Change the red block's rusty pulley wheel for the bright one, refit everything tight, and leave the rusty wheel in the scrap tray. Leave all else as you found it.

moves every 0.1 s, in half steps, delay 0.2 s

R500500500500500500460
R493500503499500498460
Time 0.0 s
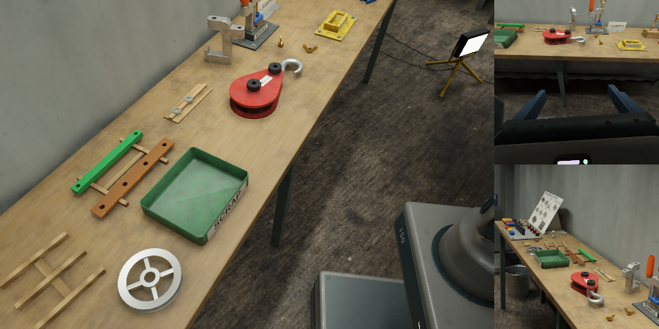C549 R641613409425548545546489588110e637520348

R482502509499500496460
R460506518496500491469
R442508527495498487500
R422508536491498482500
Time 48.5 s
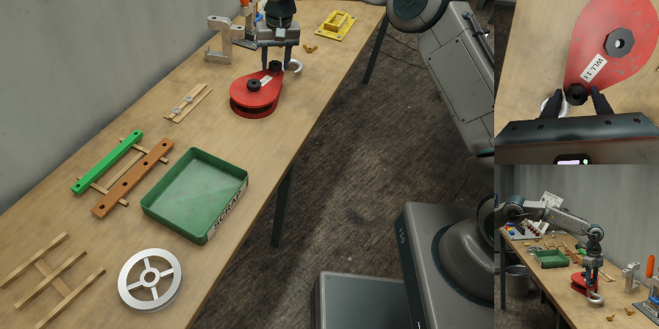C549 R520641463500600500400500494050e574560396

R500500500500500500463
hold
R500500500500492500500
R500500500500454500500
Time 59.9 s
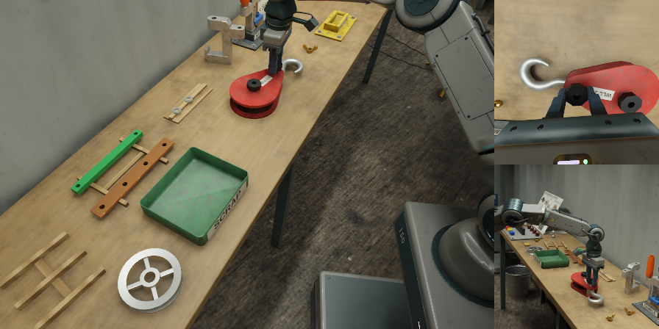C549 R520641463500600500474500403036e579563400

R502500499497382499500
R502500499500382500500
R502500499500382500500
R502498499499382498500
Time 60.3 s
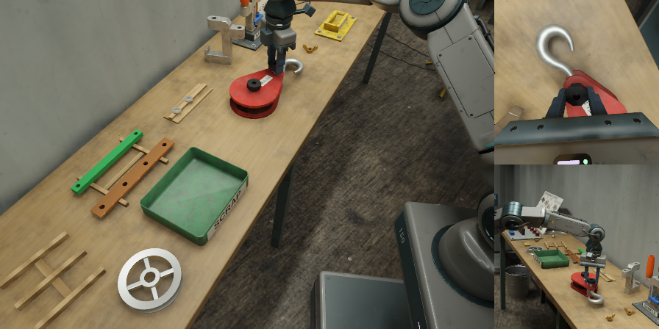C549 R520640463500600499554499416036e582565403

R501498502499394498500e513518512
R501498502499414498500
R502500499498444501500
R502500499500474500500
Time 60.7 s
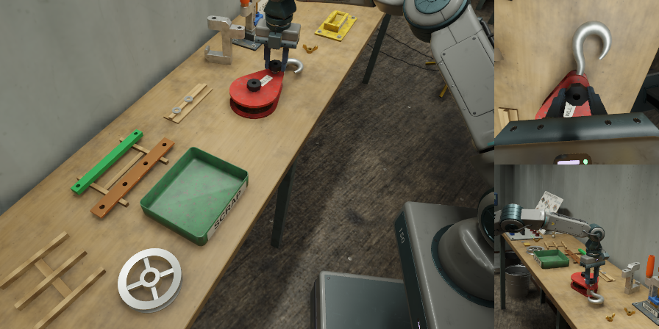C549 R520640463500600500598500481036e585567404

hold
hold
hold
R501498502500500500514
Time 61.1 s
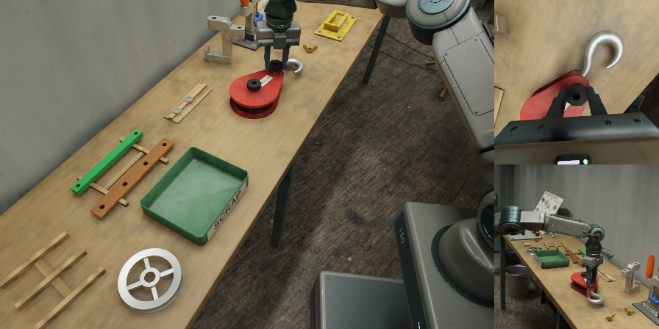C549 R520640462500600500600500506036e586569405

hold
R500500500
hold
R499500498500526500500
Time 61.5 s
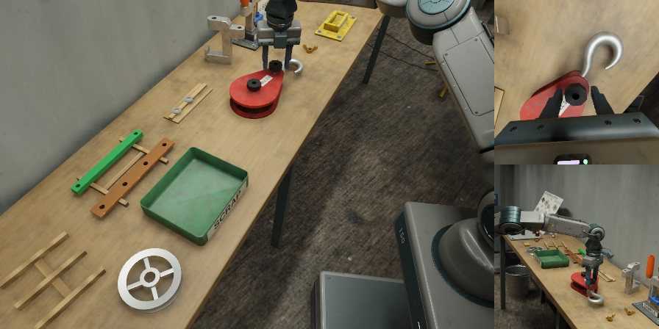C549 R521640463500600500600500506050e586569405

R500498500500570500500
R500498500500604500500
R499500498502616499500
R500502500503618501500
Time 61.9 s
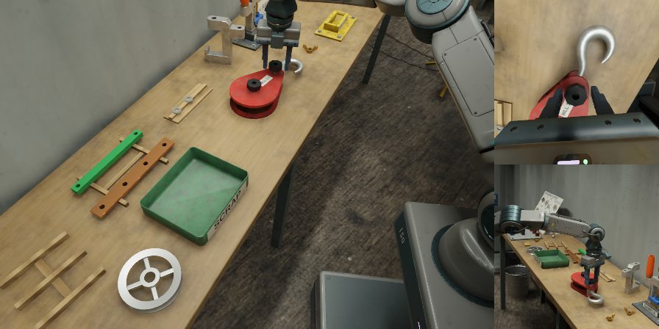C549 R521640463500600500597500476050e585568405

R499502498503618501500e491490493
R500502500501618502500
R500502500501618502500
R500500500501618502500
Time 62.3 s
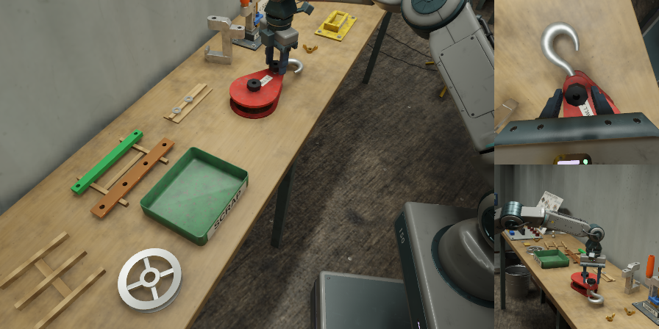C549 R520641462500600500547500412050e582565402

R499500498501618502500
R500502500501618502500
R498500501500618500500
R500500500500618500500e484494491
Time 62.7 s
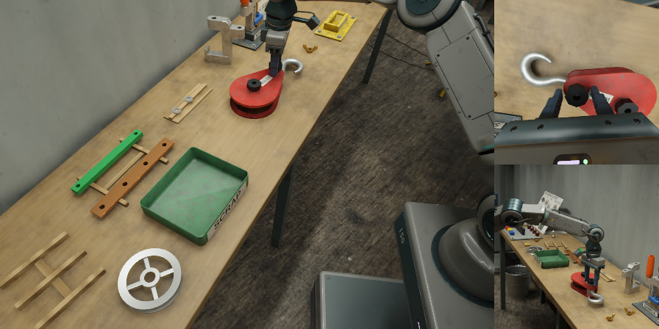C549 R520641463499600500467500406050e579563400

R498500501501618502500
R500498500503604501500
R499498498502576499500
R499498498500548500500
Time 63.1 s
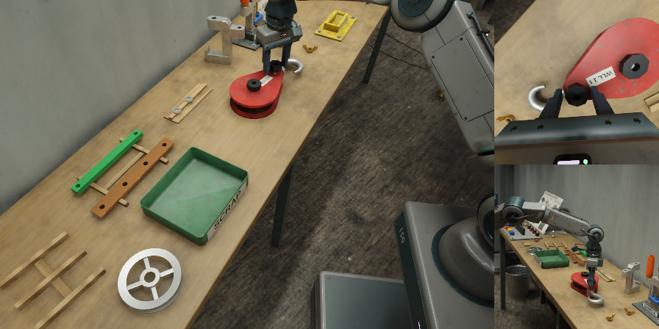C549 R520641463499600500408499461050e576561398

R502500499500530500500
R501500502500516500500
R500500500
hold
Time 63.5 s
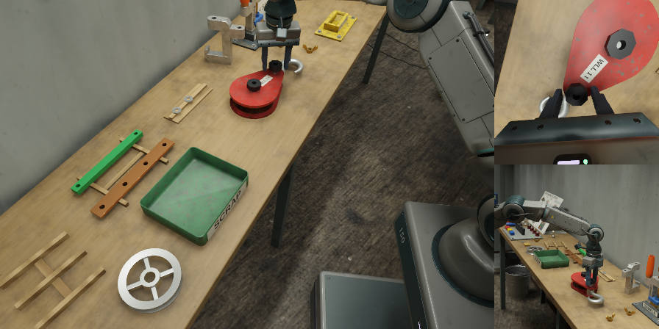C549 R521641463500600500400500493050e574560396

hold
R500500500500500500460
R500500500500500500460
R500500500500500500463
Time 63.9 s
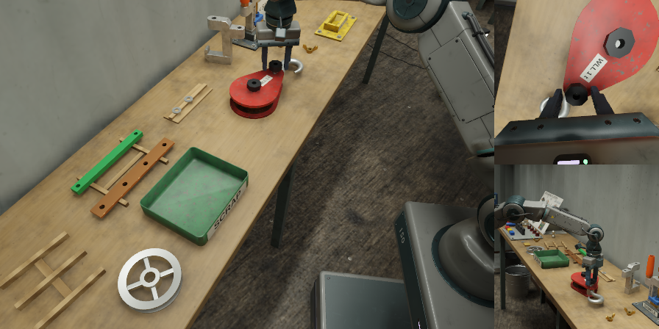C549 R520641463500600500400500494050e573560396

hold
R500500500500474500500
R500500500500430500500
R502500499498396501500e522508513
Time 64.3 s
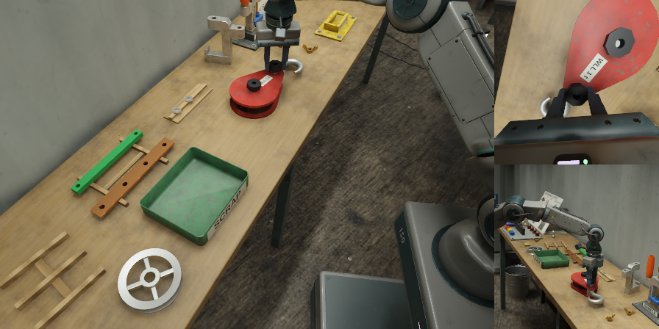C549 R520641463500600500400500493036e573560396

R502500499497384499500
R500500500499382498500
R500500500499382498500
R502500499499382498500e521512516
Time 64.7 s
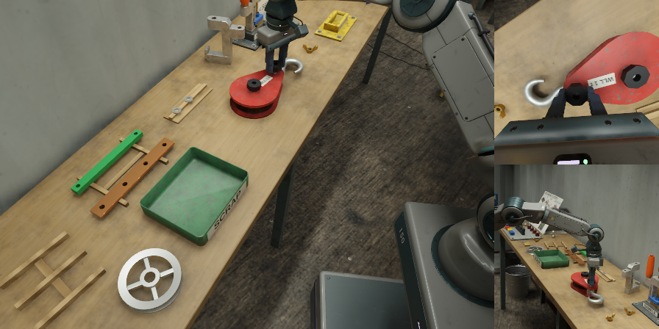C549 R520641463500600500429499429036e577561398

R502500499499382498500
R502498499499382498500
R502498499499382498500
R503498501497382499500
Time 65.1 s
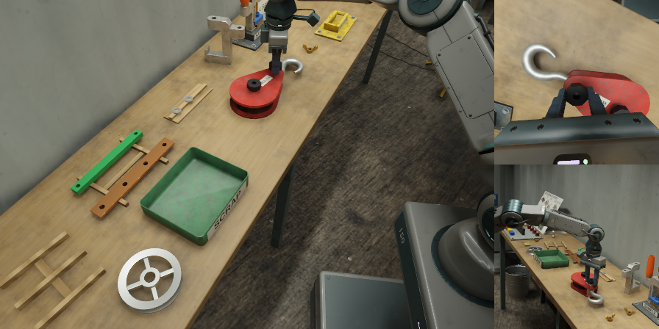C549 R520641463500600500505500400036e580563401

R503500501497382499500
R503500501499382498500e516516513
R502498499499382498500
R503498501499394498500
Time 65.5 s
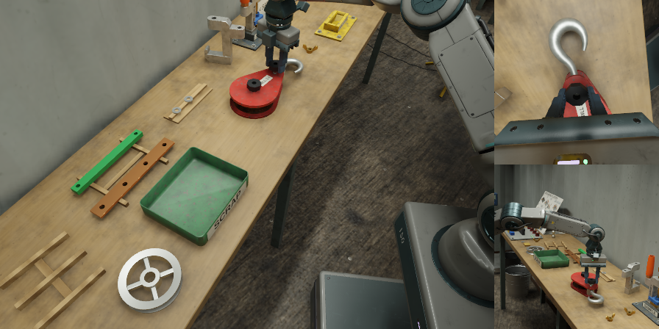C549 R520640463500600499577500437036e583566403

R501498502500414500500
R503500501500444500500
R503500501500474500500
hold
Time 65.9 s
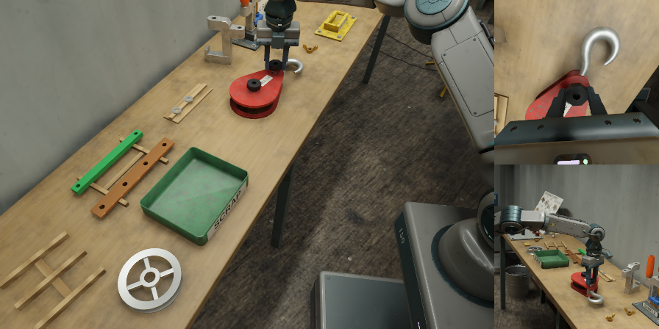C549 R520640463500600500600500500036e585568405

hold
R501490502
R501480497502504499500
R499470485502516499500
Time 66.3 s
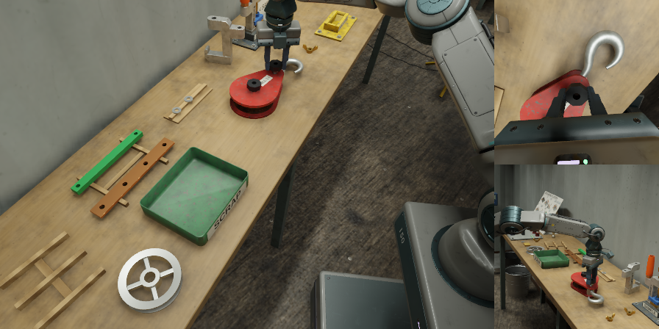C549 R520640462500600499600500507036e586568405

R493468464500532500500e510466486
R488474440500560500500e513452478
R484488418500582500500
R482498402501596502500
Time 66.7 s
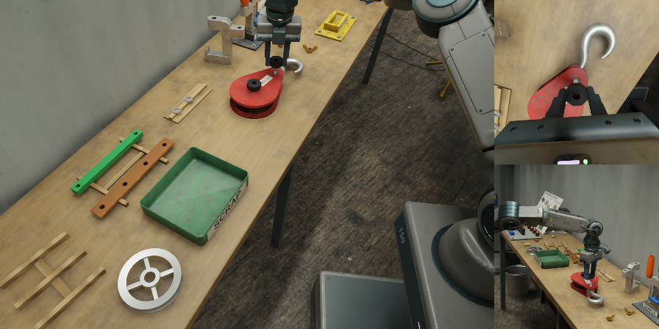C549 R520634458500600500600500491036e586564403

R480504396501602502500
R482510398501604502500
R480516396500604500500
R482524396498604501500
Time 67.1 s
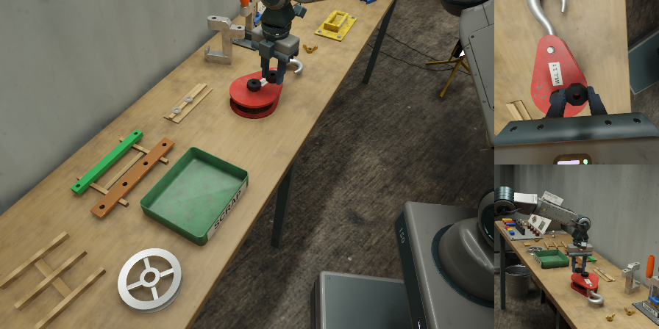C549 R516634438500600500572500430036e588550395

R480532396499604503500e473460451
R483540399501602502500e469468452
R483546404501598502500
R485550420500580500500
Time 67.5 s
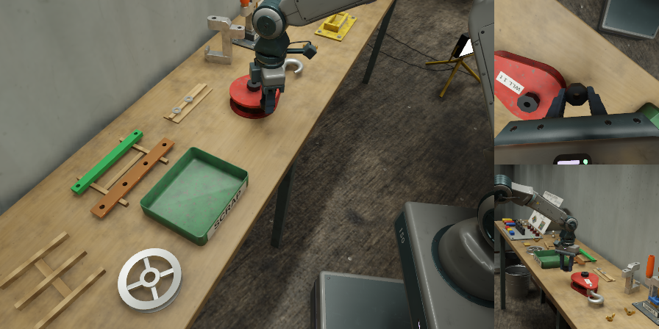C549 R513640417500600500507500400036e583540384

R489550444500558500500
R494544472500532500500
R498536490
R499524498
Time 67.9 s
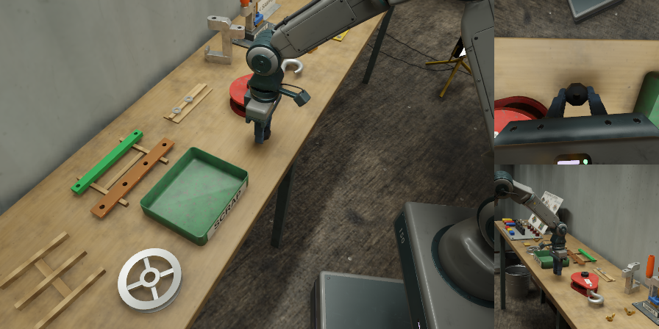C549 R510650403500600500457500410036e575537376

R500514500
R500506500
hold
hold
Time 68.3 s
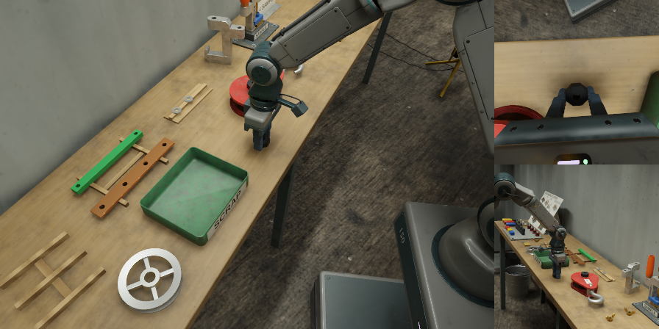C549 R510654402500600500455500411036e572538377

R500504500500500500514
hold
hold
hold
hold
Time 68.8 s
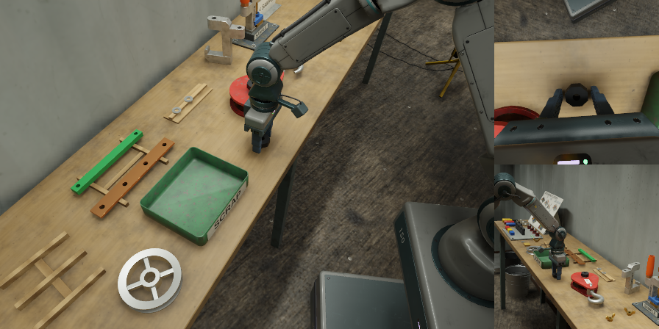C549 R510655402500600500455500411050e572539377

hold
R500490500
R501478502500502500500
R500456506500512500500
R501444513498526501500
R497448527498556501500
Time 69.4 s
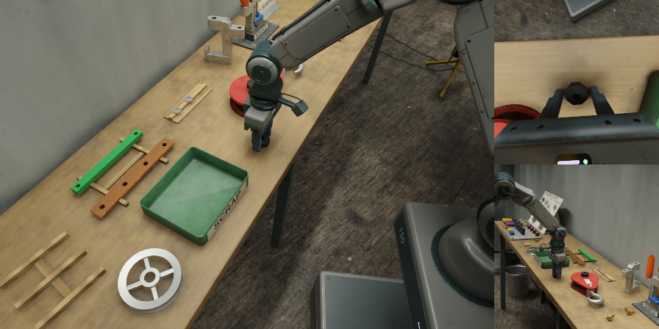C549 R510653402500600500455500411050e573538376

R495464538500582500500
R492476546500596500500e485502493
R493478548501602502500e484506498
R496480551501604502500e482508498
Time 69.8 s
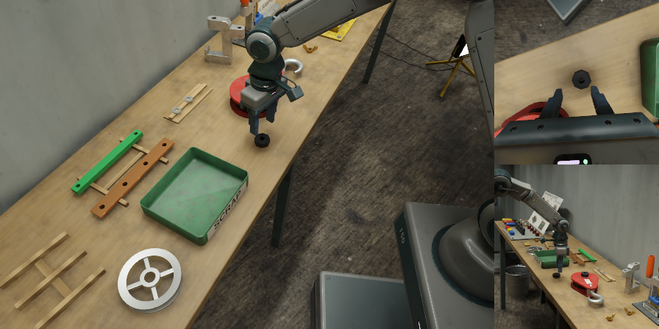C549 R510644407500600500426500432050e573535372

R493482550501604502500e478510498
R493482550500604500500e476512498
R495482549500606500500e474514499
R493482550503606501500e475516501
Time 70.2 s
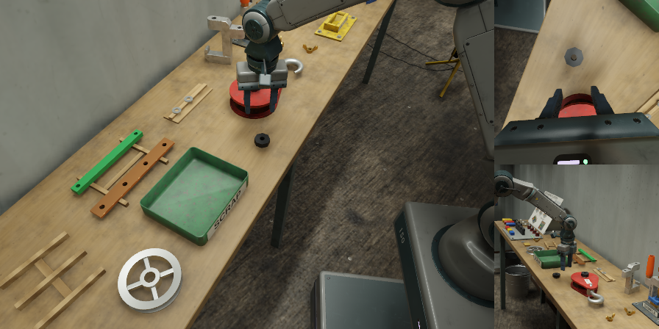C549 R508639417499600500400499498050e570536372

R493482550503604501500
R493482550501604502500
R493480550501604502500
R495482549501604502500
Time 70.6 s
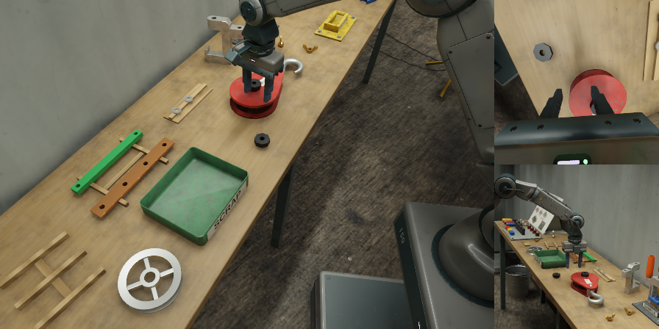C549 R507636428500600500425500567050e564540372

R494482547501600502500
R496486540500586500500
R495488532500568500500
R497492520502546499500
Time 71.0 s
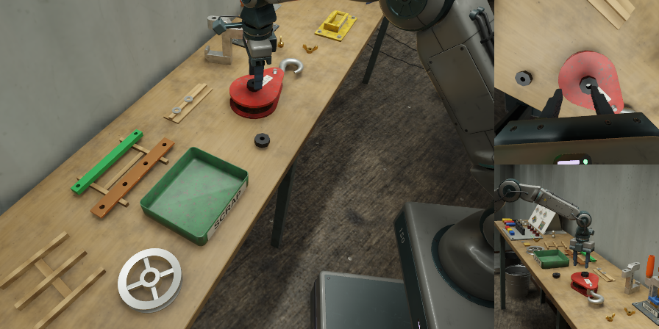C549 R506632438500600500489500599050e559545373

R498494511502528499500
hold
hold
R501500502500500500500
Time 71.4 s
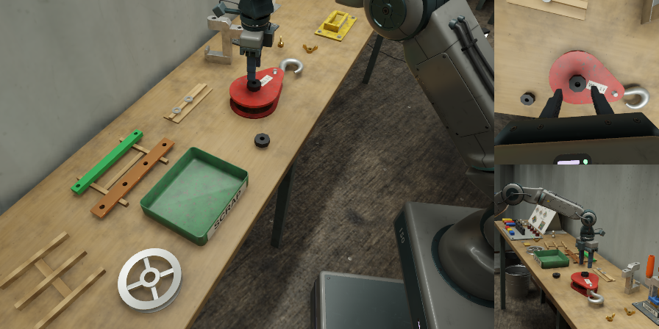C549 R505630443501600500525500597050e556548374

hold
hold
R500508500
R502518499
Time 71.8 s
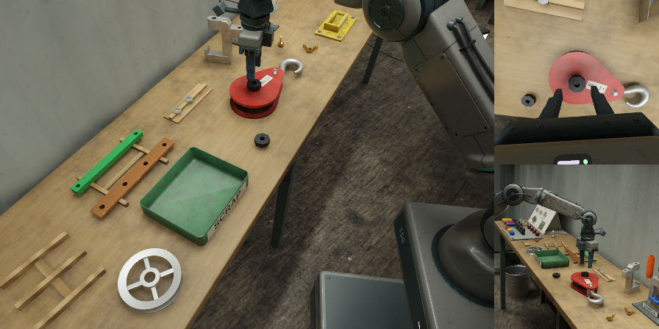C549 R505630443501600500527500596050e555549375

R502534499
R503546501501502502500
R503550501
R503542501
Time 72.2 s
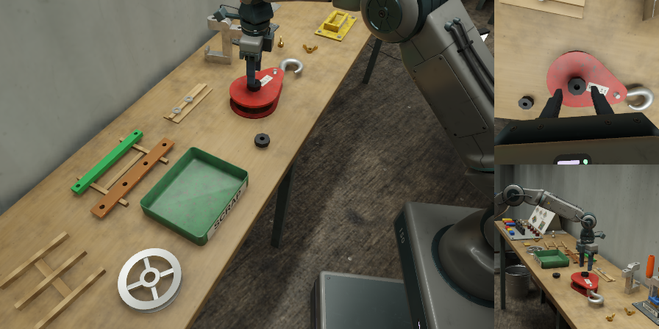C549 R505635443500600500527500596050e555549375

R502528499e502508510
R500516500
R500508500
hold
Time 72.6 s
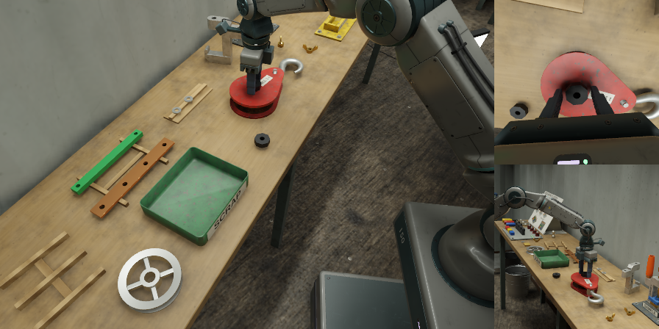C549 R506643443500600501528500596050e554552377

hold
R500498500498500501460
R500498500498500501460
R500500500500500500464
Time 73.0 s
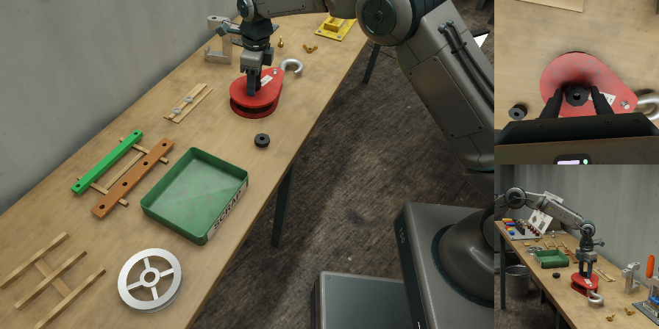C549 R506643443500600500528500596046e555552377

hold
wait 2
R500500500500454500500
R500500500499406498500
R500500500499382498500
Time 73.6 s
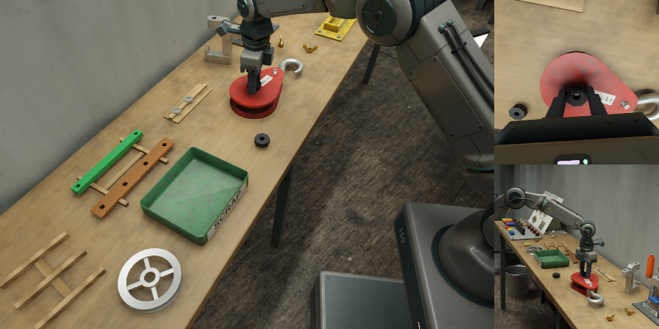C549 R506643443500600500526500597036e555552377

R500500500499382498500
R502500499499382498500
R502500499499382496500e524504523
R502500499500382496500
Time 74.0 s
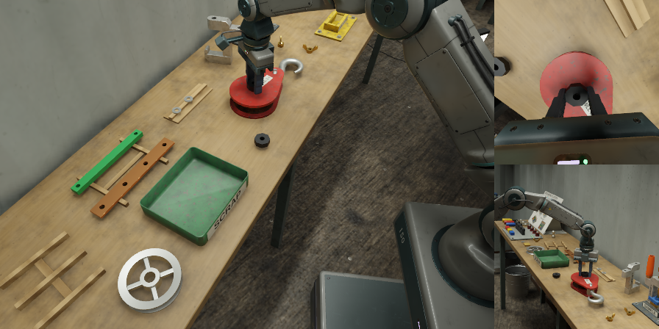C549 R505643443499600500448500585036e558552380

R502502499500382496500
R502502499499382496500
R503502501499382496500
R503502501499382496500e521512522
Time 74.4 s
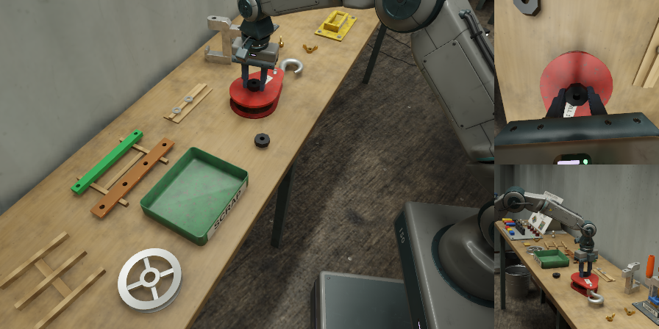C549 R505643443499600500402499519036e563552384

R504502500500382496500
R504502500500382496500
R504502500500382496500
R504502500500382496500e519514521
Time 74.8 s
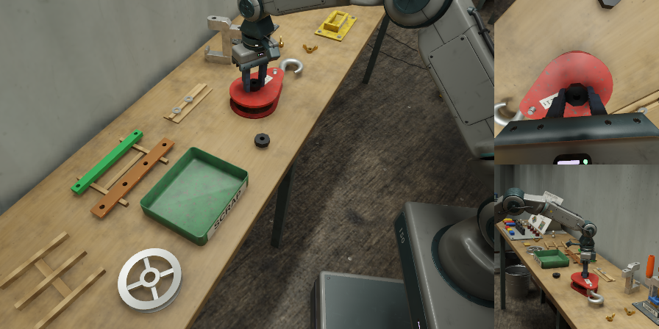C549 R505643443498600500420499440036e568553389

R504504500502382495500
R504504500502382495500
R504504500502382495500
R505504502500382496500e517516517
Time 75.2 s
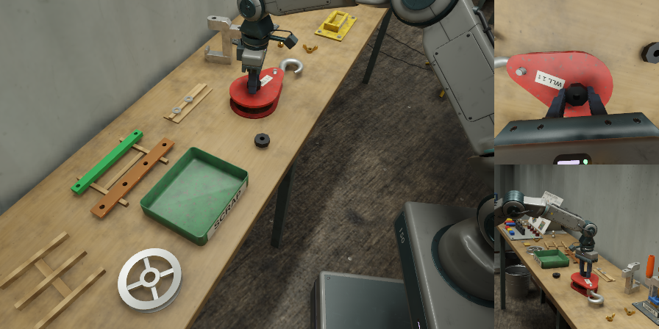C549 R505643443499600499491499400036e572556393

R505504502501382497500
R505504502501382497500
R505506502501382497500e519520521
R505506502501382497500
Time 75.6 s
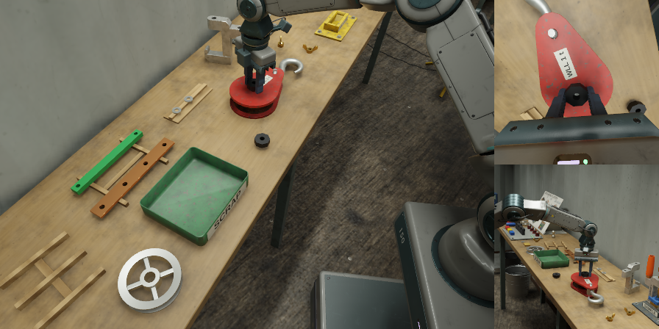C549 R505642443499600499568500426036e576559396

R505506502501382497500
R505506502500382496500
R505506502500382496500
R505506502500382496500e513524517
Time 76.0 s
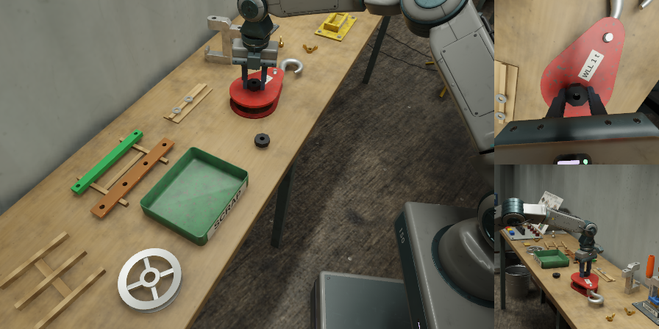C549 R505642443499600500600501501036e579562400

R505506502500388496500
R505506502501418497500
R505506502501452497500
R505506502501480497500
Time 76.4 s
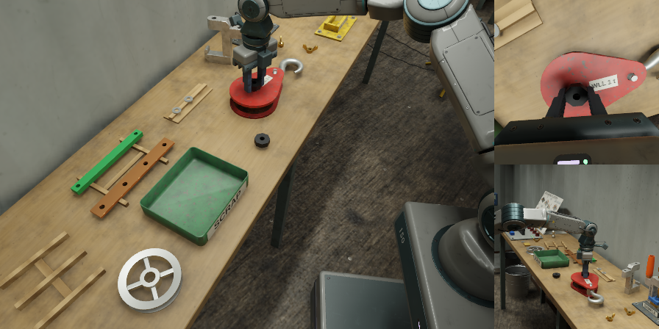C549 R505642443498600499569501572036e582566403

hold
hold
R505506502501502497514
hold
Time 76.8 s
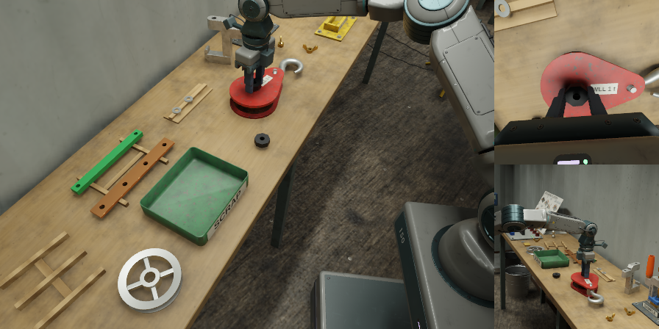C549 R505642443498600499558501581036e583567404

hold
hold
R499500498502508499500
R500500500502546499500
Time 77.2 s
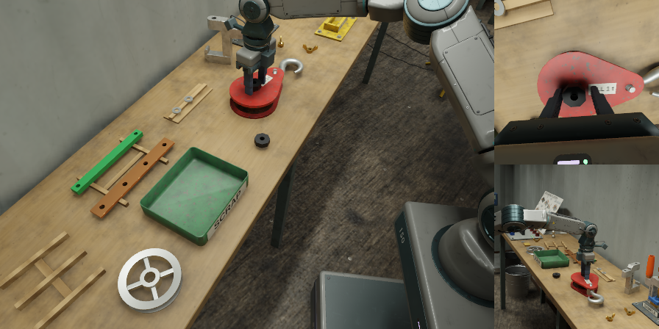C549 R506643443499600500559501581050e583567404

R497500499500588500500
R497500499501612502500e487484488
R500498500501618502500
R503498501501618502500
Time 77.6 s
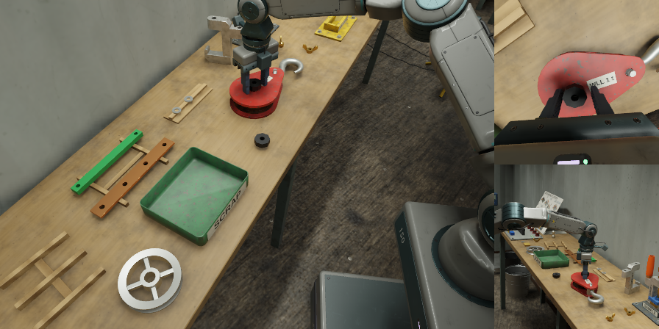C549 R505643443500600500586500551050e581565402

R500498500503618501500
R500500500502618499500e484486487
R500498500501618502500
R500500500501618502500
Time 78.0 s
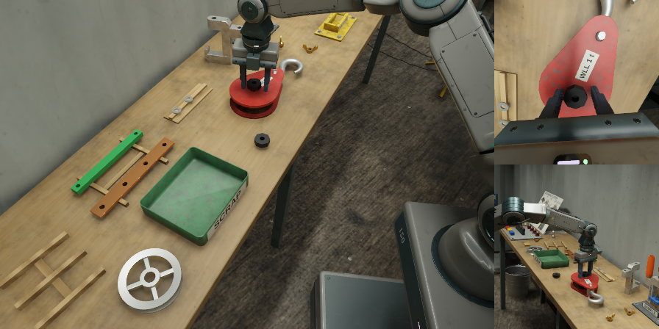C549 R506643443500600501596500470050e579561399

R500498500501618502500
R497498499501618502500
R500498500501618502500
R500500500500618500500e481492484
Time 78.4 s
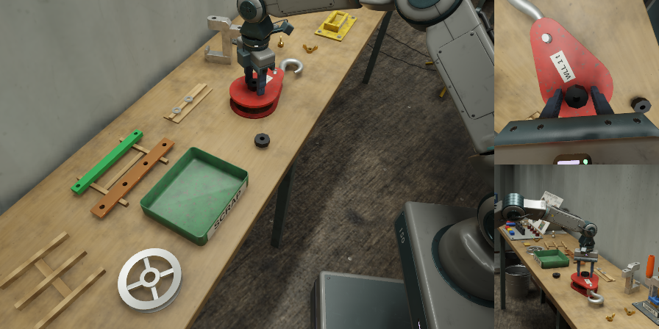C549 R505643443500600500542500409050e575558396

R499500498500618500500
R500500500501618502500
R500498500501618502500
R500498500501618502500
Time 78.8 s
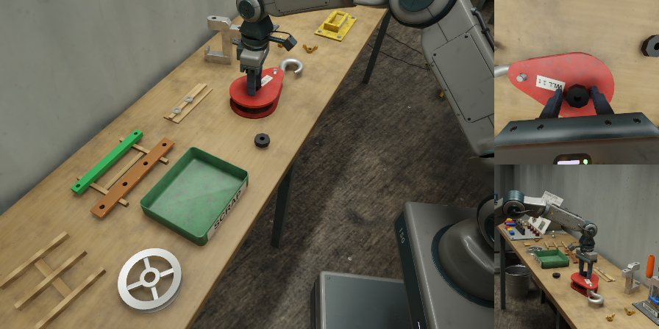C549 R505643443500600500461500408050e571556392

R500500500501618502500e481492484
R499500498501618502500
R499498498501618502500
R500498500500618500500
